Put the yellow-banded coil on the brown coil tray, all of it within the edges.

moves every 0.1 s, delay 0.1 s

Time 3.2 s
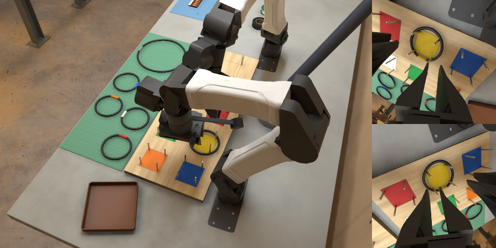C552 R520684400488597477457475413020 L512684380508597525468526409020

R491538506 L496534504
R495531505 L493530505
R496526502 L493526505
R496521500 L493521505501499504500
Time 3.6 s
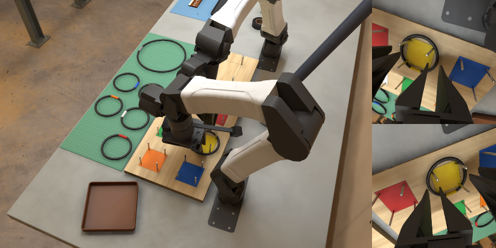C552 R519694402491598485457483411020 L513693380510597521465523409020

R496518499499499502500 L494517504
R496515499 L495515503
R496513499 L495513502
R496509498 L496509502
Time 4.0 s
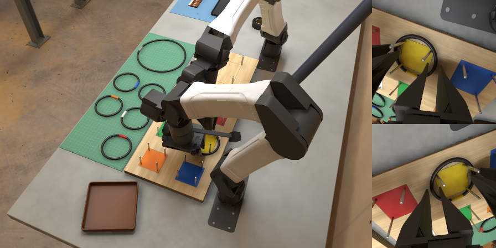C552 R519699402490598485457483411020 L513698380508597521465523409020

hold
hold
hold
R497503498500499501480 L497501501500499501480
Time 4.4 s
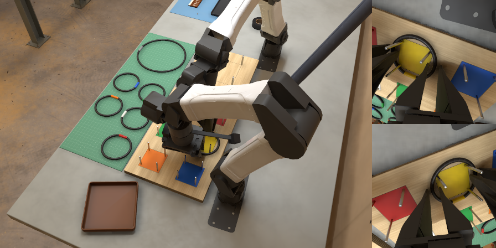C552 R518700402490598485457482411020 L513699380508597521464522409020

hold
hold
R498503500500500501500
hold
hold
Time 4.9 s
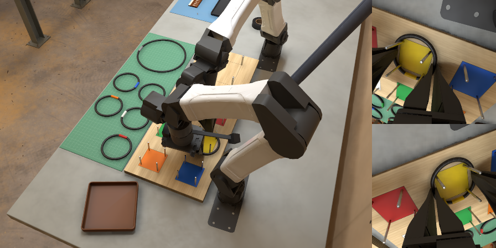C552 R518700402490598484458482411006 L512699381508597521465523409006

hold
R500495502 L499494499
R501488504 L500486498
R501479505 L500478497
R502472505 L502472496
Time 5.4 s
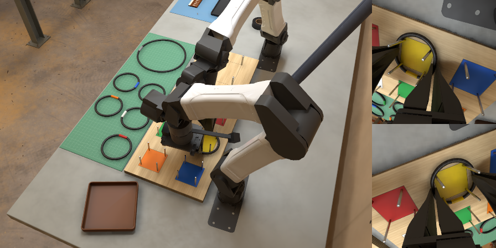C552 R518698402489598484458481411006 L512696381506597523465523409006

R502466504 L503468496
R502462504501500500500 L502463495
R498455501500500500500 L499456491499500498500
R492448496498499501500 L494450486
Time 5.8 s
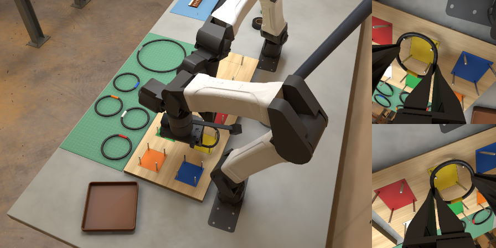C552 R517687401488598482458479412006 L510686381504597523466523409006

R485445491497499502500 L488446480500501497500
R482447488497498501500 L487447475500503496500
R484458490498498500500 L489454475504504500500
R489469494499498498500 L494463478508506505500
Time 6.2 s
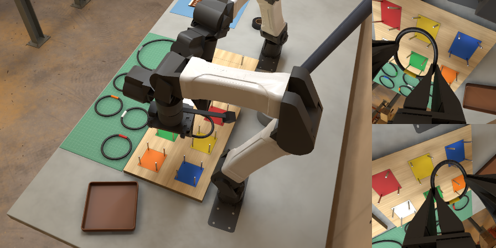C552 R509669395482595475460469414006 L502670376500597525468523408006

R498483500 L501476485509506505500
R504493504
L506494498504506501500
hold
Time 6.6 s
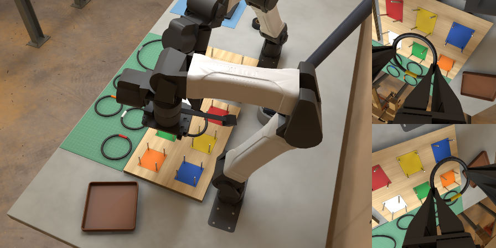C552 R507664394483595474460469414006 L502665372497595531465528411006

hold
hold
hold
R503502502501499498528
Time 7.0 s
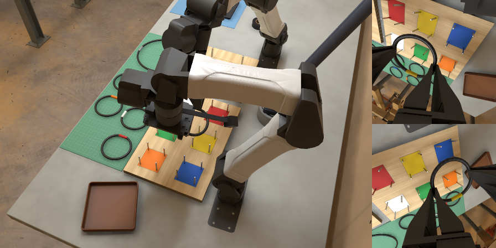C552 R508664394484595474460470414006 L503664372497595532463528411006

hold
R503502502
hold
R503501502 L500499500
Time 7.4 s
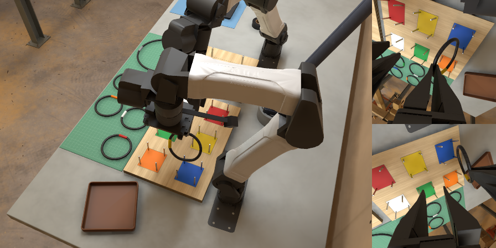C552 R508665395484595475460471413034 L503664372497595532463528412006

R504496506 L497499498
R506490513 L492499496499501500500
R511488525 L483500493498501499500
R516488537 L473500489497501499500
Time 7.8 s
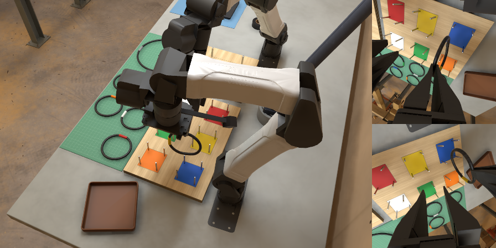C552 R509663397484596475459471413034 L501664371497595531463528411006

R519493545 L461500483495501500500
R517496544 L449501477494501502500
R513497537 L441502474492502502500
R509496527 L436505471490503501500
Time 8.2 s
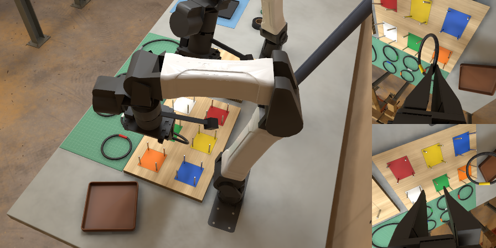C552 R515662412487597478458474413034 L488664366499596528466526410006

R504497516 L434509470489503498500
R501497506 L436514469489503496500
L442518471490502495500
L451519474490502496500
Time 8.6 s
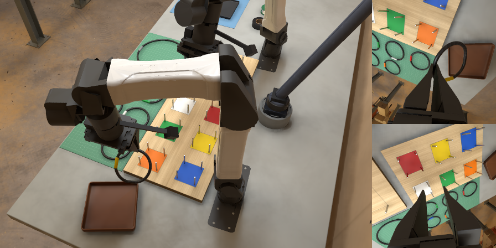C552 R516662417486596477459473413034 L467668357503598518466518408006

L462517479492502497500
L471513483493502498500
L482509489
hold
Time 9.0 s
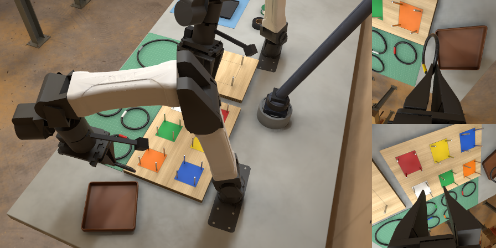C552 R516662417486596477459473413034 L458672353505599513466514407006

hold
hold
hold
L499500498
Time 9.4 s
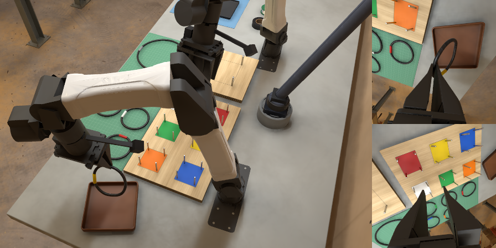C552 R516662417486596477459473413034 L458673353505599511465513407006

hold
hold
hold
L499500499
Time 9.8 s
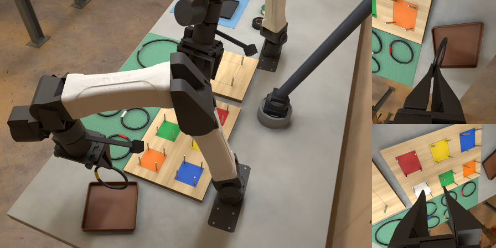C552 R516662417486596477459473413034 L458673353505599511465512407006

hold
hold
hold
hold
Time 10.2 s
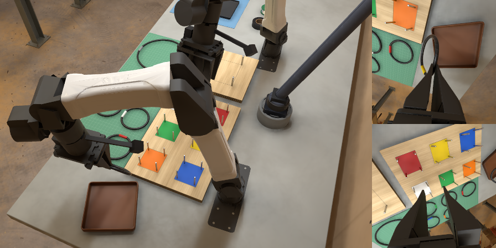C552 R516662417486596477459473413034 L458673352505599511465512407006

hold
hold
hold
hold
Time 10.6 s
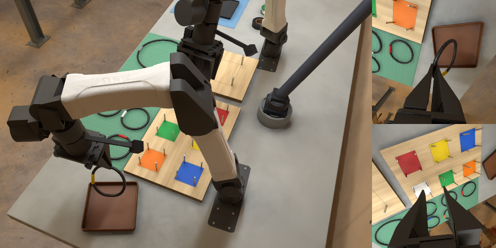C552 R516662417486596477459473413034 L458673352505599511465512407006

hold
hold
hold
hold
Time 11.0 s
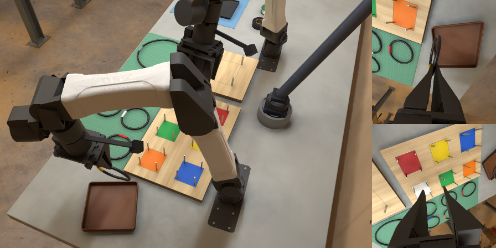C552 R516662417486596477459473413034 L458673352505599511465512407006

hold
hold
hold
hold
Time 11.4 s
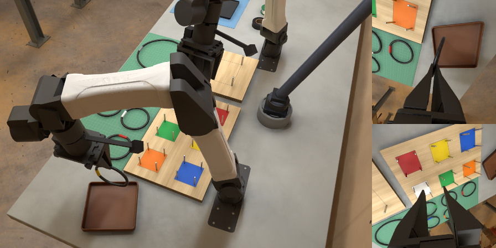C552 R516662417486596477459473413034 L458673352505599511465512407006

hold
hold
hold
hold
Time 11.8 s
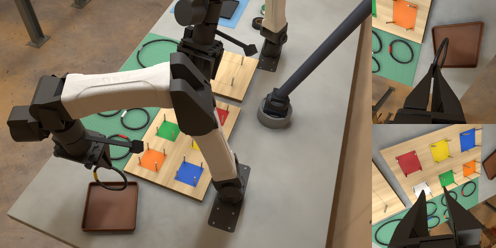C552 R516662417486596477459473413034 L458673352505599511465512407006

hold
hold
hold
hold
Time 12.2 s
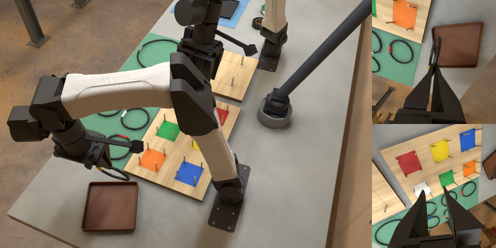C552 R516662417486596477459473413034 L458673352505599511465512407006

hold
hold
hold
hold
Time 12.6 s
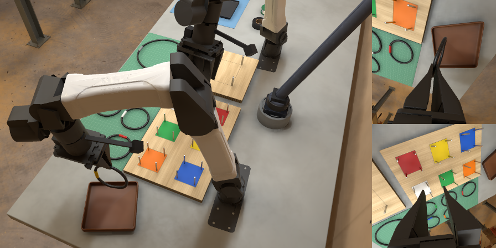C552 R516662417486596477459473413034 L458673352505599511465512407006

hold
hold
hold
hold
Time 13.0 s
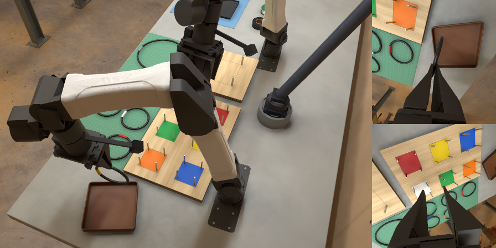C552 R516662417486596477459473413034 L458673352505599511465512407006

hold
hold
hold
hold
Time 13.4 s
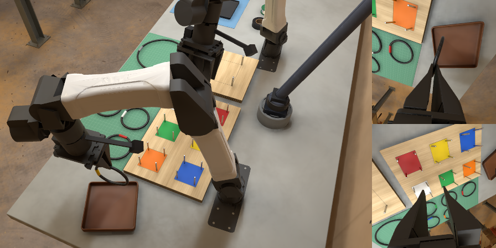C552 R516662417486596477459473413034 L458673352505599511465512407006

hold
L499510496
L498520491499501500500
L494528480498501500500
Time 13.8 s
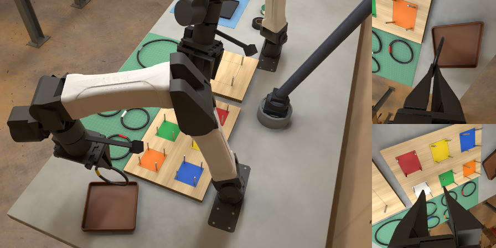C552 R516662417486596477459473413034 L458674352506599511466513407006

L488531469498501502500
L482529459497502503500
L479528453497502504500
L480532455496503504500
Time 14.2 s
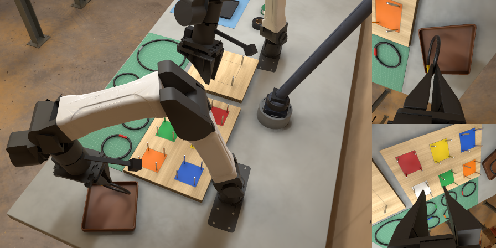C552 R516662417486596477459473413034 L456682342507599510468512406006

L482537460
L486542471496504504500
L489545482
L490540491
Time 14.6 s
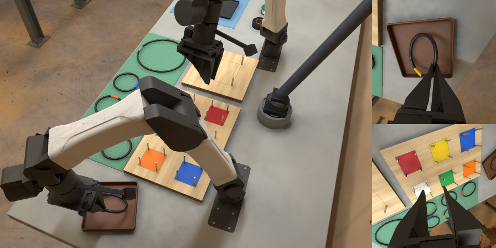C552 R516662417486596477459473413034 L454693333507599508466509406006

L490532495
L490521497
L492512497498501504500
hold
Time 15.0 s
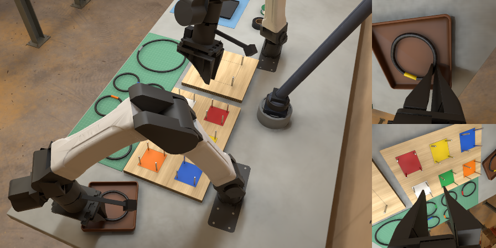C552 R516662417486596477459473413034 L452701332505600507465508407006

hold
hold
hold
L497501498499501501511
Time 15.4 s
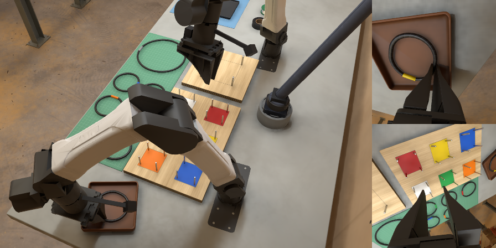C552 R516662417486596477459473413034 L452702332504600506465507407006

hold
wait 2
L498499499
L498492499
L498482499
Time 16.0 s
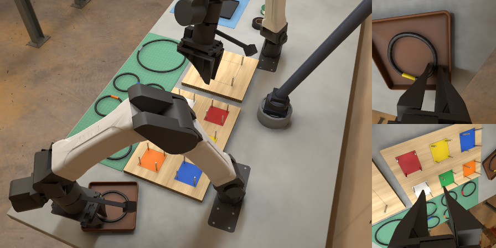C552 R516662417486596477459473413034 L452702332504600506465507407017

L501466499
L508452500
L517442502
L525441504
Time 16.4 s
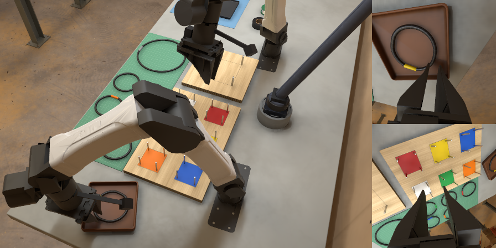C552 R516662417486596477459473413034 L450693332500600505465505407017

L528449505
L527460504
L521475503
hold
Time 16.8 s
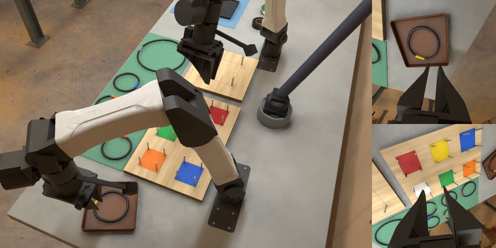C552 R516662417486596477459473413034 L455678333500600505465505407017

hold
hold
L503497499
hold
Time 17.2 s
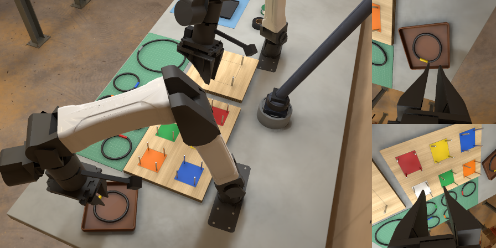C552 R516662417486596477459473413034 L457676333503600506465507407017

hold
hold
hold
hold
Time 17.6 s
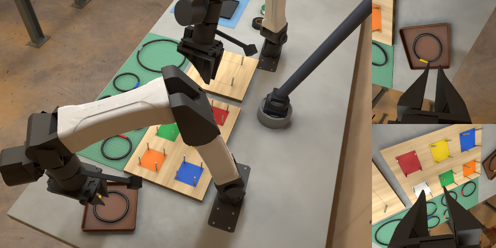C552 R516662417486596477459473413034 L457676333503600506465507407017

hold
hold
hold
hold
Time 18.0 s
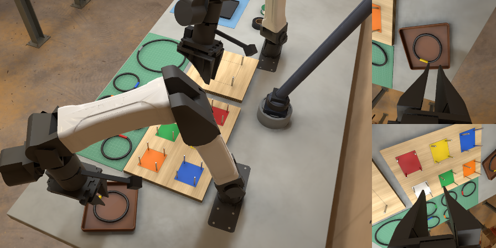C552 R516662417486596477459473413034 L457676333503600506465507407017

done
